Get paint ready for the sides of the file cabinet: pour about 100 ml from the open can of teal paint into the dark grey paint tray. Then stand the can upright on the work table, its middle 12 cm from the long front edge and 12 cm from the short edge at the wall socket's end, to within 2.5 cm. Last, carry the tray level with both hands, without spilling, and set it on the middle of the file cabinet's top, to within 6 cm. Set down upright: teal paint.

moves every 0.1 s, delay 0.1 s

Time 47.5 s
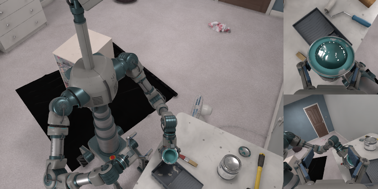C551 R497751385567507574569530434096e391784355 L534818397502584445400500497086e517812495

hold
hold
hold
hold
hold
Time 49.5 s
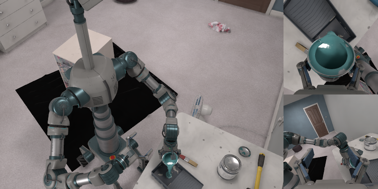C551 R497751385567507574569530434096e390784355 L534819398500598480400499497086e534793484

L499498502502500500500e505492497
L499497501502500500500e505492497
L500497501502500500500e505492497
L500498502502500500500e505492497
L500497502502500500500e505492497
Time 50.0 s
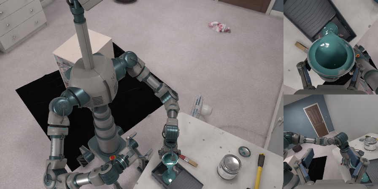C551 R497751385567507574569530434096e390784355 L534820398500599483400500497086e536790483

L500497501502500500500e503494497
L500497501e500496496
L499498501502500500500e499498496
L499498502502500500500e499498495
L500498501502500500500e501495496
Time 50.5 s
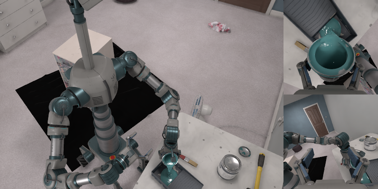C551 R497751385567507574569530434096e390784355 L534820398500599487400500497086e537788482

L500497501502500500500e503492496
L500497502502500500500e504492497
L500498502502500500500e504493497
L500498501502500500500e502494496
L500498501502500500500
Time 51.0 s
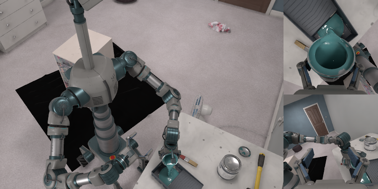C551 R497751385567507574569530434096e390784355 L534820398500600490400500497086e539785481

hold
L499497502499500500500
L499496502494500500500
L500495502489500500500
L500494502485500500500
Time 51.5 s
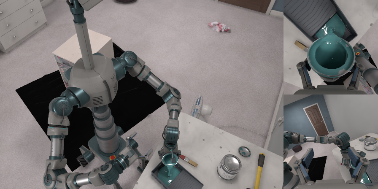C551 R497751385567507574569530434096e390784355 L534819398500599483400500497086e540786484

L499494502482500500500
L500495501481500500500
L499496500481500500500
L500496499481500500500
L499497499480500500500
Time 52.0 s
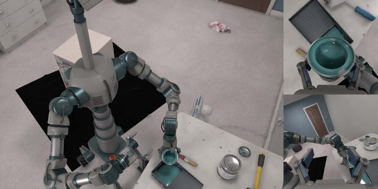C551 R497751385567507574569530434096e390784355 L534818397501589454400500497086e540791497

L499497498480500500500
L499498497480500500500
L499499496480500500500
L499501496480500500500e482520522
L499501496480500500500e479520519
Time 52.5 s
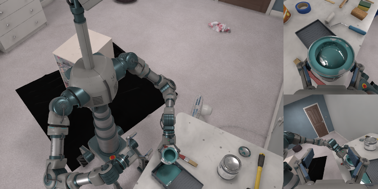C551 R497751385567507574569530434096e390784355 L534818395502566425400500497086e536799513

L499501495481500500500
L500501496485500500500
L499502497489500500500
L499500498493500500500
hold
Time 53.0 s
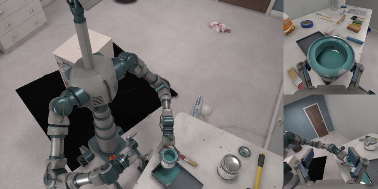C551 R497751385567507574569530434096e391784355 L534820392502542409400500497086e527807521

hold
hold
hold
hold
hold
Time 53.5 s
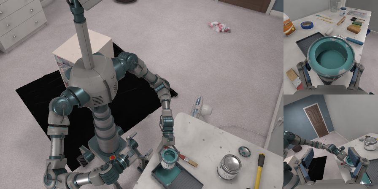C551 R497751385567507574569530434096e391784355 L534820392502542409400500497086e527807521

hold
hold
hold
hold
hold
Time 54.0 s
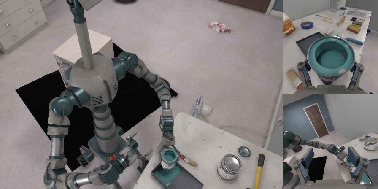C551 R497751385567507574569530434096e391784355 L534820392502542409400500497086e527807521

hold
hold
hold
hold
hold
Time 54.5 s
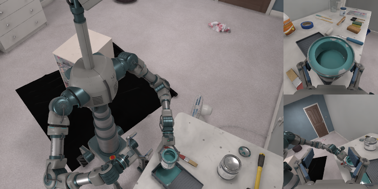C551 R497751385567507574569530434096e391784355 L534820392502542409400500497086e527807521

hold
hold
hold
hold
hold
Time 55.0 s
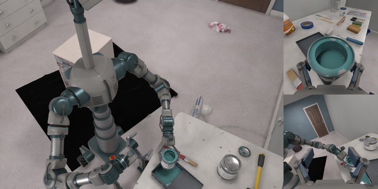C551 R497751385567507574569530434096e391784355 L534820392502542409400500497086e527807521

hold
hold
L502498505500499499500
L505497511
L510497519500498500500
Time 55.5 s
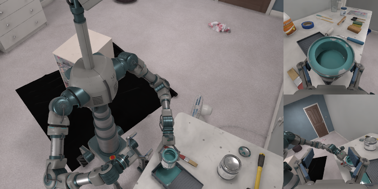C551 R497751385567507574569530434096e391784355 L535820393503542409400500496086e527807522

L515498527500497501500
L520498535500496500500
L524498541499495500500
L527498545499495500500e507477542
L528498547500495500500e508472542
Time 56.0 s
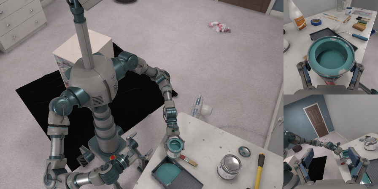C551 R497751385567507574569530434096e391784355 L545820411509542410401500490086e528802537

L528498547500495500500e506470540
L528499546500495500500e505468537
L527500545500495500500e504465534
L526501544500495500500e504463530
L524505541500495500500e504465524
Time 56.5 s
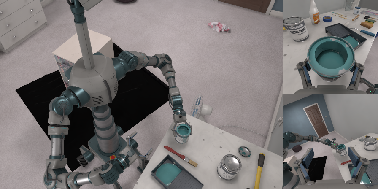C551 R497751385567508574569530434096e391784355 L560820436517542411402500481086e530785559

L521511536500496500500e506468516
L518517530
L515521525
L512522521501499499500
L508520517
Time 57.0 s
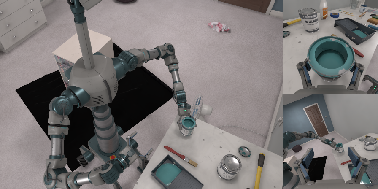C551 R497751385567508574569530434096e391784355 L570829452521541411403500477086e534768566

L504517512
L502513508
L500508504
L499504501
L498501500
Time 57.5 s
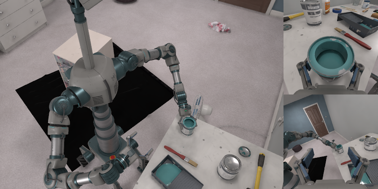C551 R497751385567508574569530434096e391784355 L572838457522542412403500476086e536767565

L498501500
hold
hold
hold
hold
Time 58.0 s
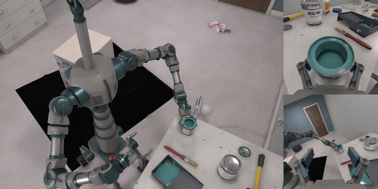C551 R497751385567508574569530434096e391784355 L573838457522542412403501476086e536767564

L499498500500500500500
hold
hold
hold
hold
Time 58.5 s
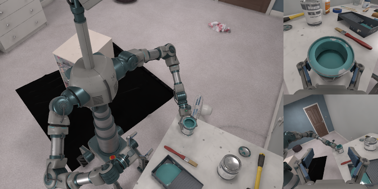C551 R497751385567508574569530434096e391784355 L573838457522542412403501476086e536767565

hold
hold
hold
hold
L498498500500500500510
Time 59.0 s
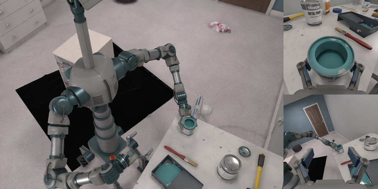C551 R497751385567508574569530434096e391784355 L573838457522542412403501476086e536767565

hold
hold
hold
hold
hold
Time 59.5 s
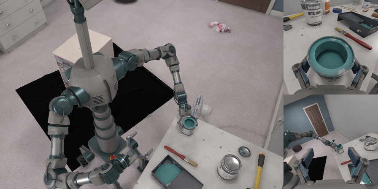C551 R497751385567508574569530434096e391784355 L573838457522542412403501476096e536767565

hold
hold
L498498499500500501500
L497498499
hold
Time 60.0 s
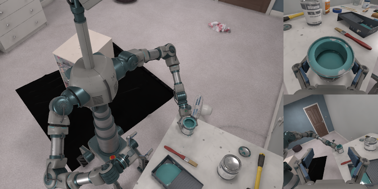C551 R497751385567508574569530434096e391784355 L573838457521542412403500476096e536767564

L498497500
hold
hold
R499501499500501501500 L498498500500499500500
R499504498499503502500 L497496500500498500500
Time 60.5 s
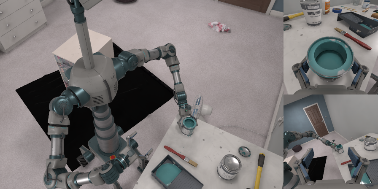C551 R497752385567508574569531434096e390784355 L572837457522542412403500476096e536767565

R500508498498506503500 L497491500500496500500
R501512497498508505500 L497485498500494500500
R502514496497509506500 L497481498500494500500
R503516495496510507500 L499477500499492499500e459543512
R503517495496511508500 L501473500499491499500e456547506
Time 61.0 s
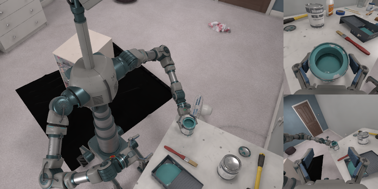C551 R499758383575517564557533425096e386782354 L572831456529542414405500468096e527775570

R503520494497513508500 L502470500500489499500e457548497
R504522493496514509496 L501466498500488499500e462545488
R504524493495515510500 L498468494501488500500e471541480
R504523493495515510491 L495473489502489501500e483534474
R504524493496515510500 L492480482504491502500e494529468
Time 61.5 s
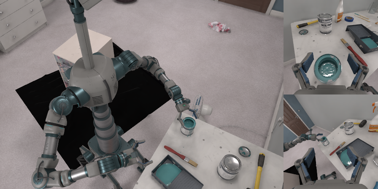C551 R501770380584535542531534411090e381776352 L571817456545544422413500450096e507798568

R504523493496515510495 L488484476505494503495
R504524494495515510500 L484490471506496504500
R504523494495515510494 L482495468507497505488
R504523493495515510500 L481497467508498505500
R504523493495515510494 L481497466508498506488
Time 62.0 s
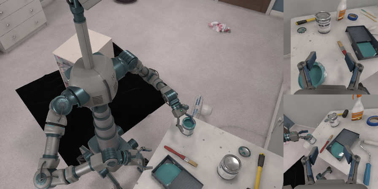C551 R505785376583554512496528404075e385777352 L563812439548557433419500441083e509812543

R504523493495515510500 L481497466507498506500
R504523494495515510495 L480497466508499505487
R504523494496515510500 L480497467508499505500e520497455
R504523494496515510494 L481497467508498506490e529488460
R504523494495515510500 L483500469507498506500e528484464
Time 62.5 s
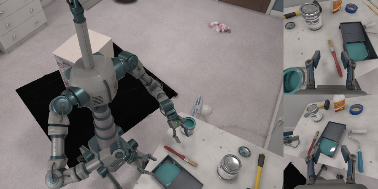C551 R507797372573567488469518407061e394782354 L555812422545569443421500438060e515815523

R504523495495515510495 L484502471507498505494e522485465
R504523495496514510500 L485506474506497505500e516487467
R506523497496514510497 L487509476505496505500e512489470
R511524500498513509500 L490512478504495504500e509490475
R515524503500511508500 L492515482504495503497e507490479
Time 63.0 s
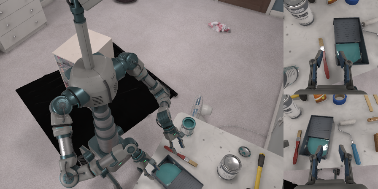C551 R510810370554577466443503418048e408787358 L547815407541579454426500433048e526807505

R517523506501509506500 L493514486503496503500e504492483
R518521508502508504497e528501512 L494511489502496502500e502495487
R514515507502506503500e521498507 L496507492501497502500e501497490
R509508504 L498504495e501498494
R504504503501501501500 L498501498e501499497
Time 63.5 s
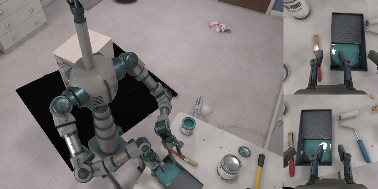C551 R519822372541583461431500427045e424789366 L545822400541583461431500428045e528804496

L498499500500500500500
hold
hold
hold
hold
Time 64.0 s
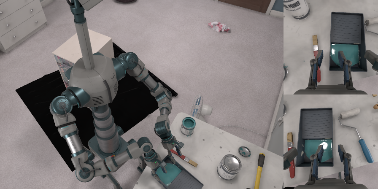C551 R520823372540583461431500428045e424789366 L545822399541583461431500428045e529804496

hold
R498497501 L500499501
hold
hold
hold
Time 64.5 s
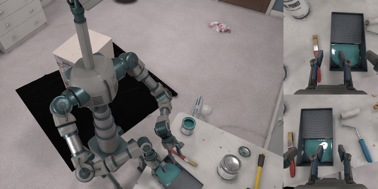C551 R519822373540583461431500428045e424789366 L545823400541583461431500428045e529804496

R499503499500500500497e500498499 L500503499500500500497
R500508497e500497498 L503508498500500500492e505495501
R501516494500501499495e499501500 L506516496e511490502
R502523493500502500490 L509522494500500500495e514487501
R503525493 L509524494e512488500
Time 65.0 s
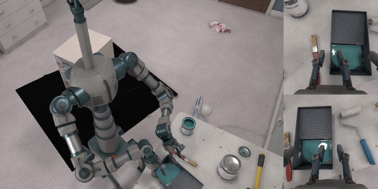C551 R520828371540583461430500429036e424789365 L547828398541583461431500428035e531802496

R503522494500500500495e501502502 L508521494500501500495e509490499
R502518495500500499500e501500501 L506516496e504496498
R502512496 L503512497e499500498
R501508499 L501508498
R500504500 L500505499
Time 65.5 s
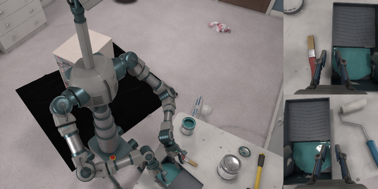C551 R522839368540583460429500429027e424791367 L551838395540583461430501428027e534798496

R500501500
R500499500500500500497 L499499500499500500497
hold
R499498500500500500474 L499498501500500500476
hold
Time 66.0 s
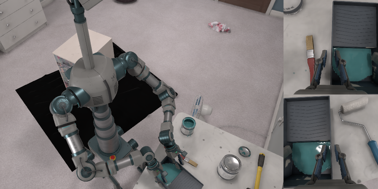C551 R522840367540583460429500429016e424791367 L551840395540583461430500428016e534799496

hold
hold
hold
hold
hold
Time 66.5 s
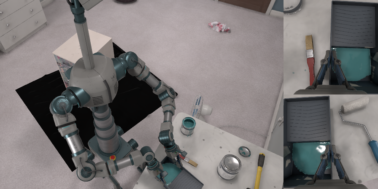C551 R523840368540583461429501429002e424791368 L551840395540583461430499428002e534799496

hold
R498495499 L501495501
R497491499 L501491501
R498485499 L501485502
R498480499 L501480502
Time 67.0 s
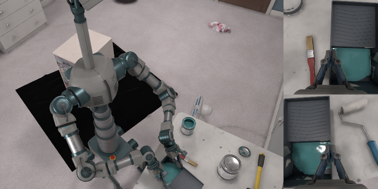C551 R522838368540583461429501429002e424791367 L551838395540583460430499428002e534798496

R497473499 L501473501
R497468499 L501467501
R498464499 L501463502
R498463499 L501463502
R497463499 L501463501
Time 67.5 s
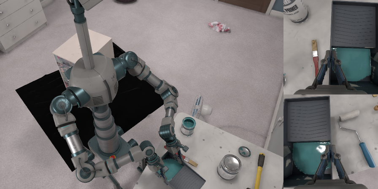C551 R523822368540583461429501429002e425786364 L551822395540583460430499428002e537794494

R497465498 L501465501
R497471498 L501470501
R497476498 L501475501
R497483499 L501482502e506490496
R498489499 L501488502e506490498
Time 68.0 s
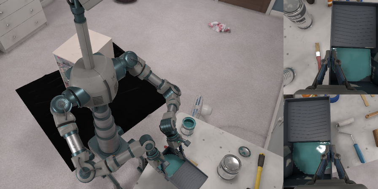C551 R522808368540583461429501429002e428780362 L550808395540583460430499428002e540789491

R498494499 L502493502e504493499
hold
hold
hold
B496497505
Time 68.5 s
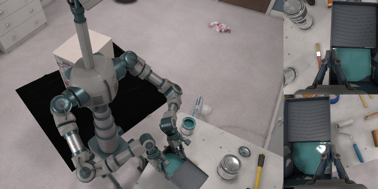C551 R523806368540583461429501429002e429778361 L551806395540583460430499428002e542786491

B490492513
B482485522
B475479530
B468472538
L497496500 B463467546
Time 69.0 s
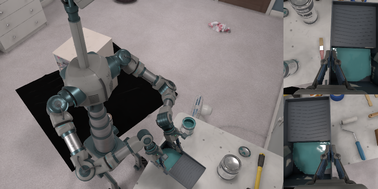C551 R520806377543583464435501424002e426778362 L546806405542583463436499423002e532786498

B458463553
B455460558
B451457562
B450455564
B449454566
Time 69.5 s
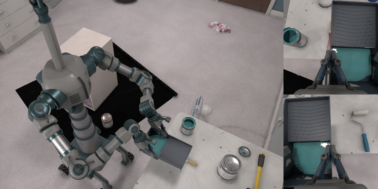C551 R506806397549583474452501412002e418779364 L526806431549583473453499412002e495786518

B449454566
R498499496 B449455564
B451456562
B454458559
B458462554
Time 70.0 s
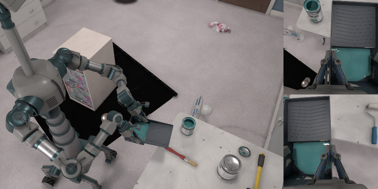C551 R486806417554583486474501403002e409778364 L497806455554583485476499403002e446786532

B462468547
B468473539
B475478532
B481484524
B488491514
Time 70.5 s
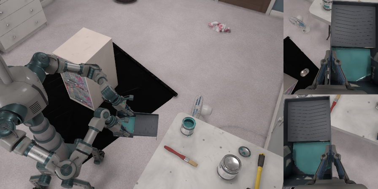C551 R471806427556583495490501401002e403778363 L476806465556583494491499400002e411786535

B496497506
B500504506
B501512513
B501521521
B501529531
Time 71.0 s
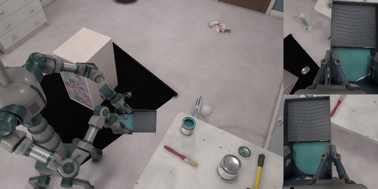C551 R471806434556583498494502400002e404778367 L474806473556583497495500400002e404786539

B501536539
B501542547
B501549555
B500554561
B499559567
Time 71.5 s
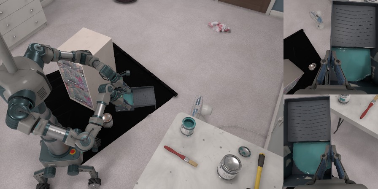C551 R472806482555583507511501401002e417778401 L469806521556583506512499401002e390786571

B499564572
B499568575
B499570578
B499571581
B498572581
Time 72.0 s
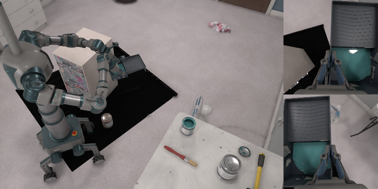C551 R457806557551583522538501407002e427778461 L443806593552583521539499408002e355786618

B498572581
B499570579
B499567576
B499565572
B499561568
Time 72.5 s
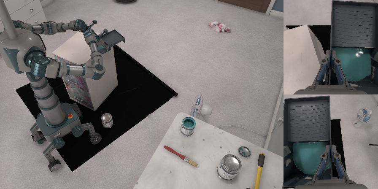C551 R419806628543583536563501423002e418778527 L395806659544583535564499423002e304786656

B500556563
B500550557
B500544549
B500537542
B501530534
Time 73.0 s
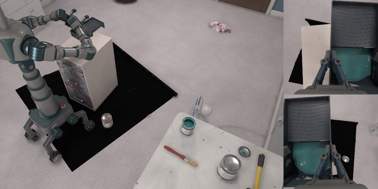C551 R379806671534583544578501438002e399778574 L349806696535583543579498439002e259786675

B501522525
B500514516
B500506507
hold
hold
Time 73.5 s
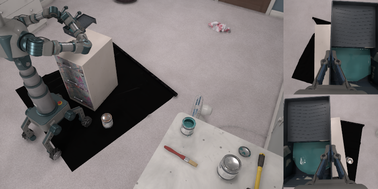C551 R365806682531583546582501443002e390778590 L334806705532583546583499444002e242786679

hold
hold
hold
R497503500500500500500 L497504500500500500500
R497510499 L497510499
